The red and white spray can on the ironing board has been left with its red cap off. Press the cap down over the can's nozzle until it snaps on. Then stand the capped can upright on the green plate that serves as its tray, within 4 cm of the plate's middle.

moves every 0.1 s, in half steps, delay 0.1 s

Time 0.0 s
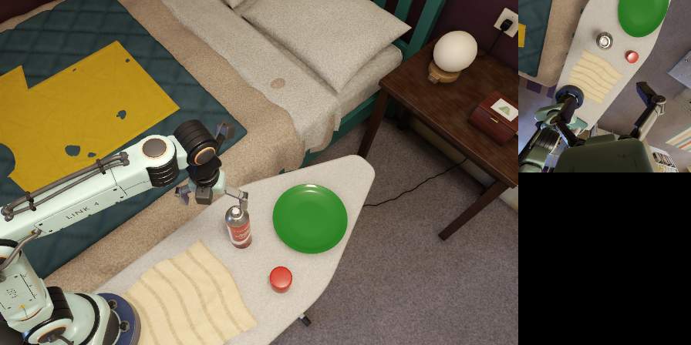C562 R473661320500600500599500489092e414610288

hold
R503506497
R506516492501502498500
R513536482504508498500
R522560471508514496500
R531586458514522493500
R540606447518530491500
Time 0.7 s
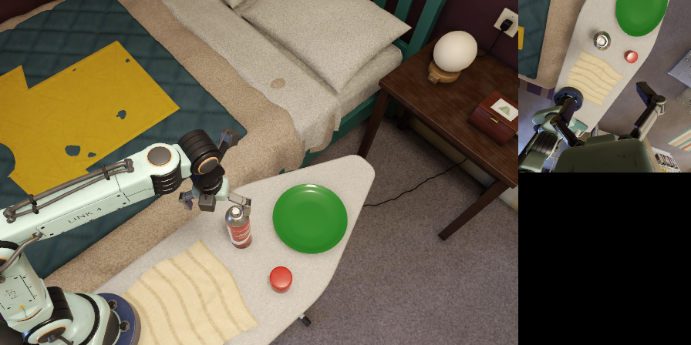C562 R475666318501600502599499485092e414610287

R544618443522536490500
R545620441523540488500
R544618445526542488500
R543616450524544487500
R543618453526544488500
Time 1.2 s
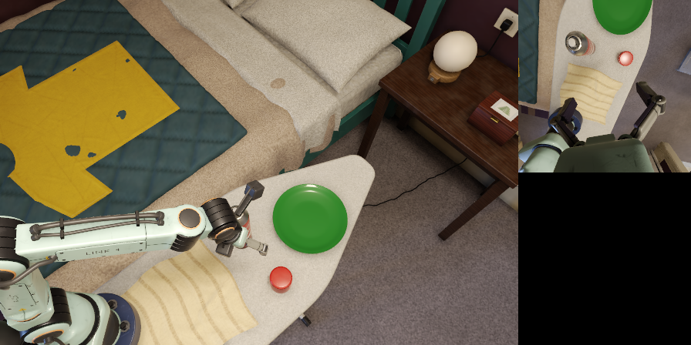C562 R483686308509599514593497465092e418610285

R543622458524544487500
R545628465524542487500
R548634475524540487500
R547634485520536488500
R544626495518530491500
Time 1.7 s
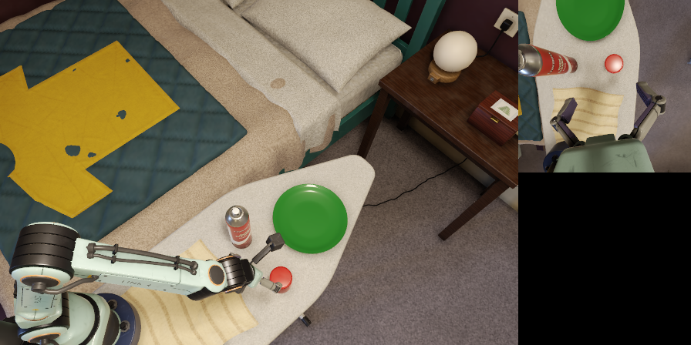C562 R491710301522594526580498439092e432616285

R536602504512520492500
R526576509
R516546509503504497500
R508524506
hold
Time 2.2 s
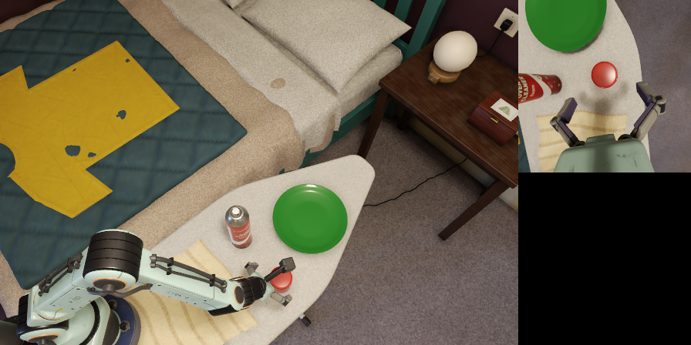C562 R498729301530591530570500429092e447627287

hold
hold
R502502501
R503510503
R508522506
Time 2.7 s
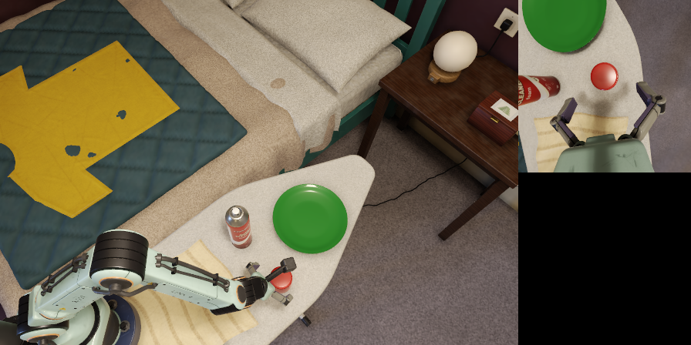C562 R498730301530591530570500429092e448628287

R514544514
R520564520
R523572522
R522568521500500500460
R519554518500500500460e533546504
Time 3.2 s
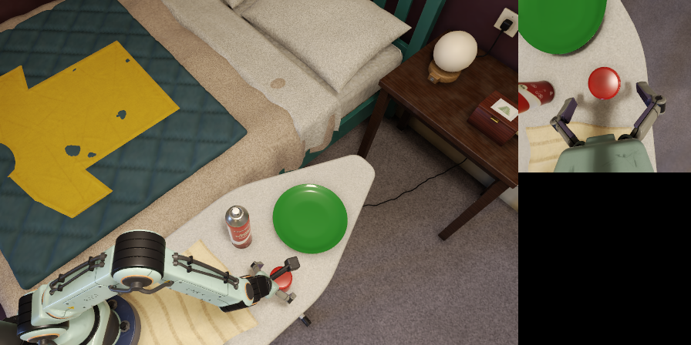C562 R501738304530591530570500429092e453634289

R514540514500500500460
R509526508
R506514502500500500460
R502506501500500500460
R500504500500500500490
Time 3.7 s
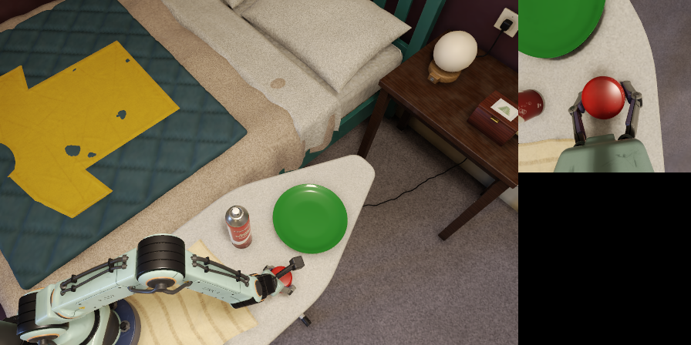C562 R504746306530591530570500429056e458641290

R500504500500500500490
R500504500500500500490
hold
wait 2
R500492500
R500480500
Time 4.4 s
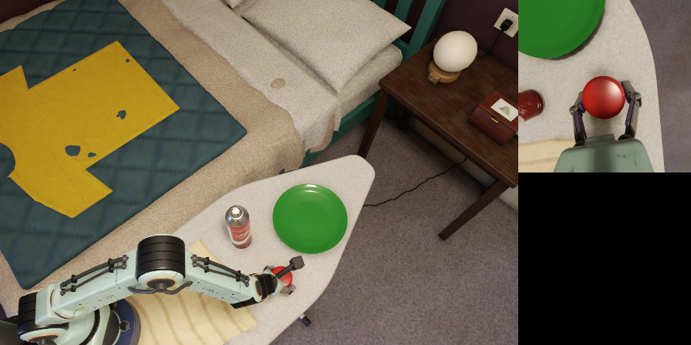C562 R504746306530591530570500429056e458641290

R499452502
R496424505
R492394509
R487374515
R482362521
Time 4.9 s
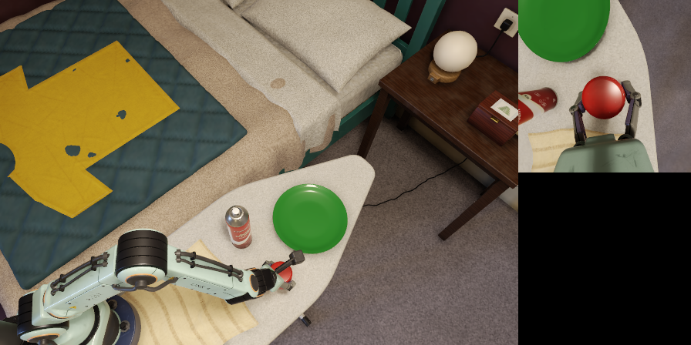C562 R503732307530591529570500429055e450631289

R478360526
R472360534
R466364540
R456370552
R447380562
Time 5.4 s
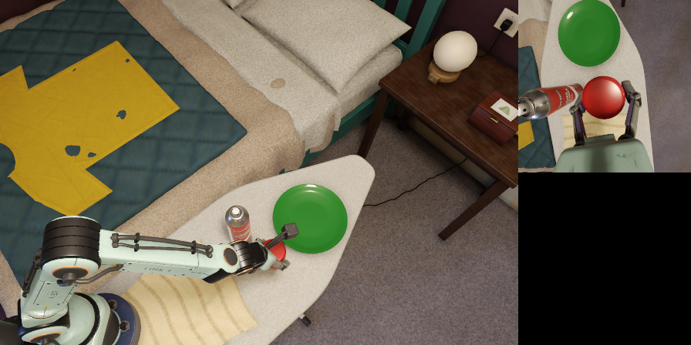C562 R497705314530591529570500429055e432616288

R435398576
R426418587
R423444587
R427466583
R441484566
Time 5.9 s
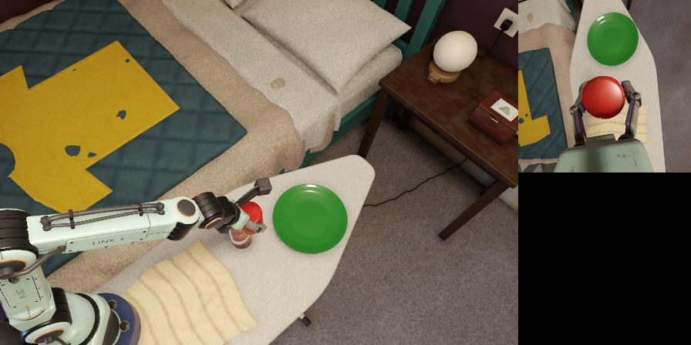C562 R484690329530591529570500429055e417610288

R459494549
hold
R488500514
hold
hold
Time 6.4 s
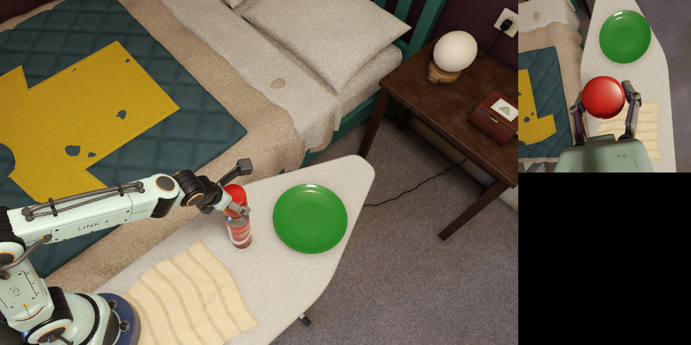C562 R479689335530591529570500429055e414610289

hold
hold
R500510500
R500520500
R501540498
R501556498
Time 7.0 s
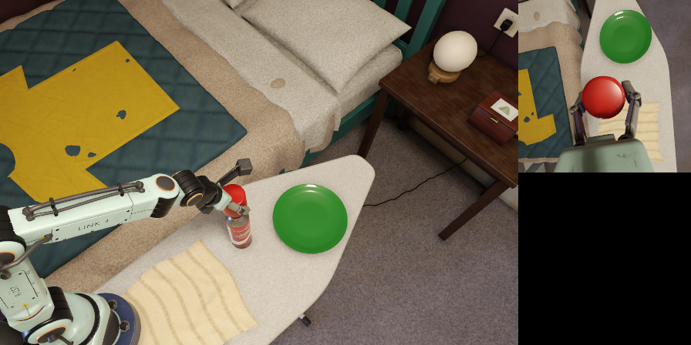C562 R479690335530591530570500429055e414610289

R501562498
R500560500
R500548500
R500538500
R500530500
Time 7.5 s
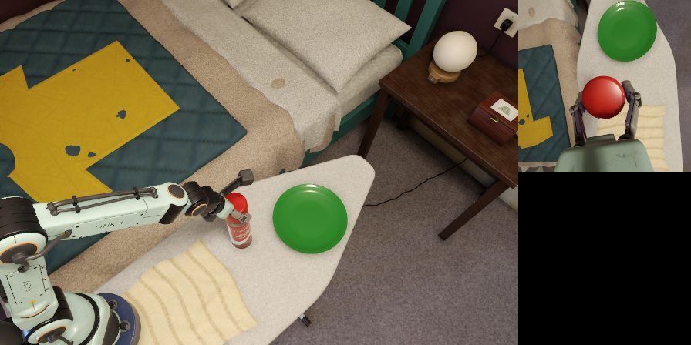C562 R479701335530591530570500429055e420612293

R500528500
R500524500
R500522500
hold
hold
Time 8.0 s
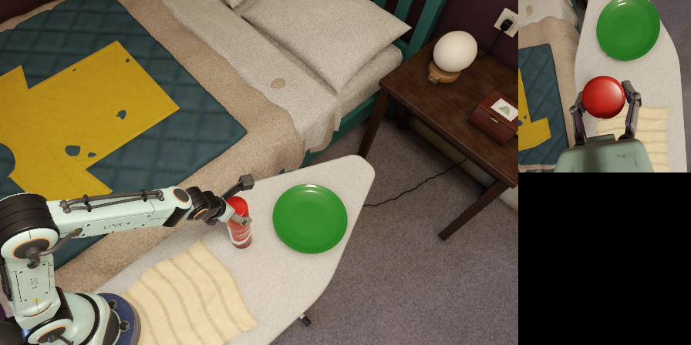C562 R479705335530590530571500429056e422613294

R500506500
R498496499
R500480500
R500464500
R502454501
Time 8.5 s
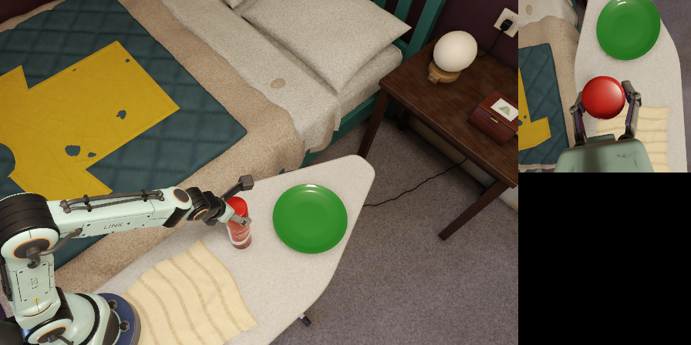C562 R479704335530591529570500429055e421613293

R500458500
R500470500
R500482500
hold
hold
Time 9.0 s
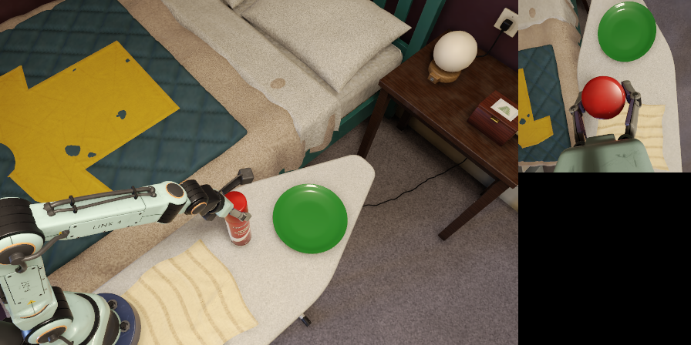C562 R479698335530591529570500429055e418611292

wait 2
R507494501
R517488504
R539480510
R561474515
R587474521
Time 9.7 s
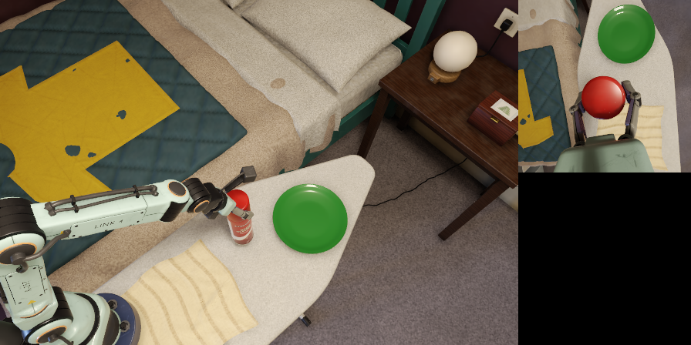C562 R482696336530591529571500429055e420612292

R607480528
R622488533501500498500
R631494535
R633498535
R632504533
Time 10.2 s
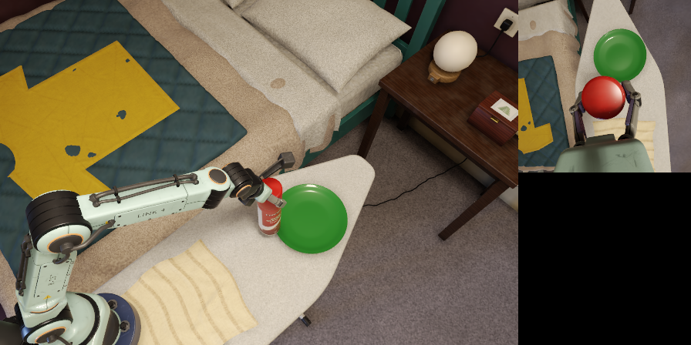C562 R500694341530591530570500429055e432619297

R616520530
R599536526
R568546519
R542546512
R522540505
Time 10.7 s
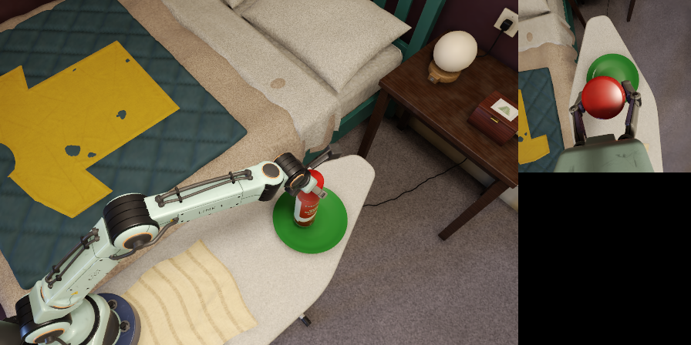C562 R523699347530591530570500429055e450636303

R509530502
R503520500
hold
hold
hold
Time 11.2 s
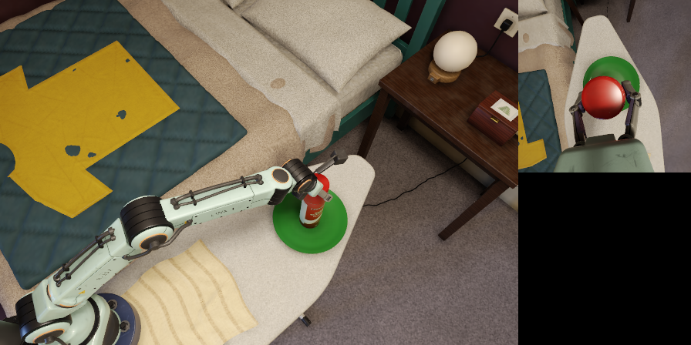C562 R525704347530590530570500429055e451638304

R500502500500500500536
hold
hold
hold
hold
hold
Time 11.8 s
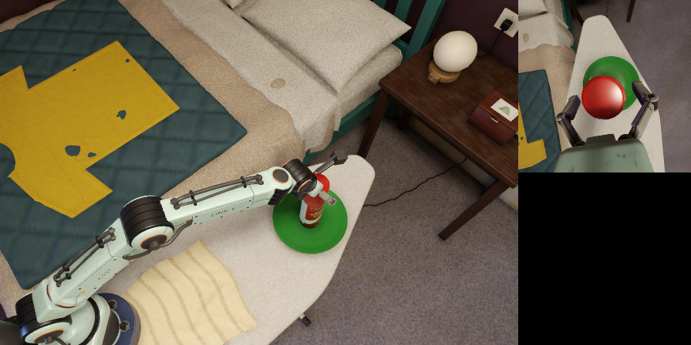C562 R525704347530590530570500429090e451638304

hold
R497492497
R494482495
R488460487
R481440482
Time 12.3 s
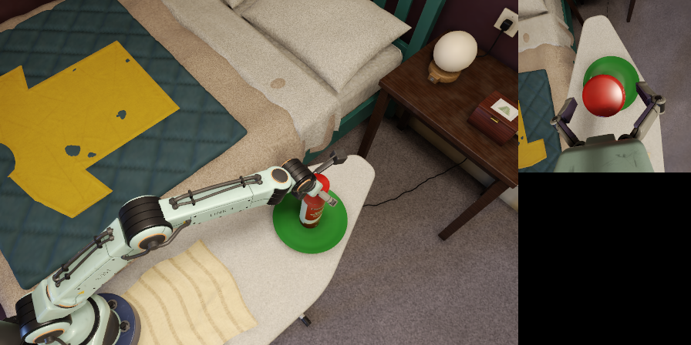C562 R524702347530590530570500429092e450637303

R478418476
R475406474
R474404475
R477410478
R482428484
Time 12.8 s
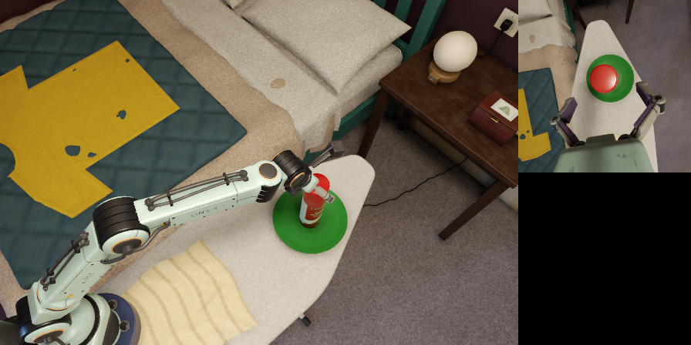C562 R520687342531590530570500429092e445629299

R489448488
R492470494
hold
R498494499
hold
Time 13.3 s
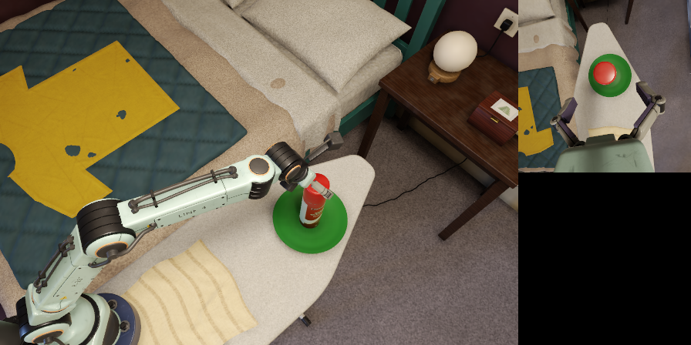C562 R518679341530590530570500429092e442626297

hold
R500500500
hold
hold
hold
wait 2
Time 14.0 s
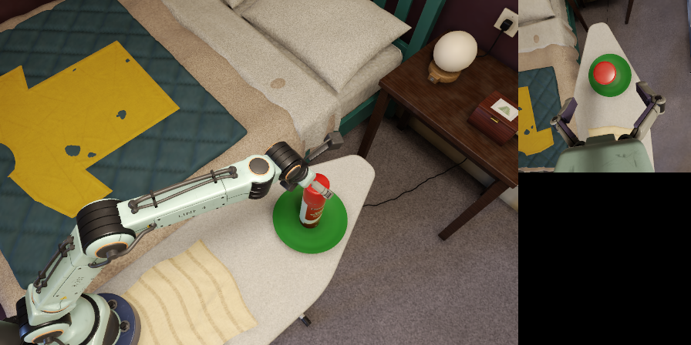C562 R518679340530590530570500429092e442625297

hold
hold
hold
hold
hold
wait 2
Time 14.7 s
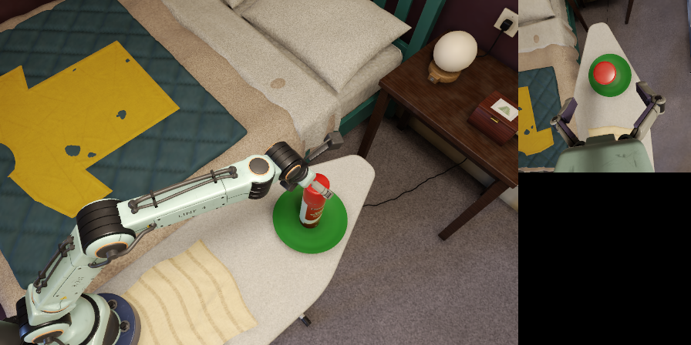C562 R518679340530590530570500429092e442625297

done
